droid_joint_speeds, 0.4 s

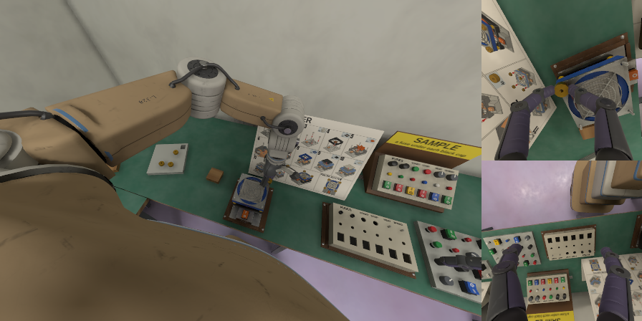R joints 146 60 -129 136 -80 26 69, 271 -365 312, 0 0 -100, 0 100 0, 126, tips 0 -74 146, 0 74 147. L joints 84 0 -106 74 -73 -2 153, 388 74 99, 0 0 -100, -98 20 0, 18, tips 0 17 146, 0 -17 146. Torso joints 591. Base. Head 28 55. Camera 80 32 650, 50 27 -82, 47 -88 0

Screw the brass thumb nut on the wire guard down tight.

[0.00, 0.00, 0.00, 0.00, 0.00, 0.00, 0.00, 0.00, 0.000, 0.000, 0.000, 0.000, 0.000, 0.000, 0.24, -0.09, -0.44, 0.12, 0.37, 0.30, -1.99, 0.98, 0.000, 0.000, 0.000, 0.000, 0.000, 0.000, -0.001, 0.000, 0.000, 0.000, 0.00, 0.00]
